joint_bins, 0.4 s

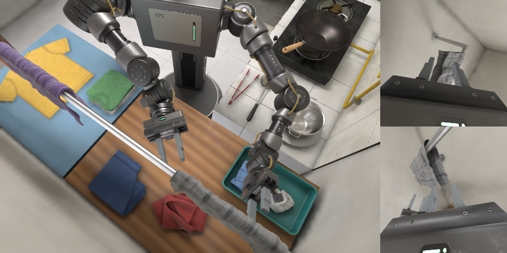R joints 130 -8 -127 80 -14 -46 -18, 714 147 1193, 89 45 13, 46 -88 -14, 34. L joints 74 44 -82 71 47 -6 -2, 792 383 1135, 77 -12 62, -55 35 76, 45. Torso joints 576. Base. Camera 841 224 1751, -37 -9 -93, -22 98 -1

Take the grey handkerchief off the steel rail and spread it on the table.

121 129 135 122 130 128 112 78 125 121 134 118 134 134 141 103 129 128 128 128
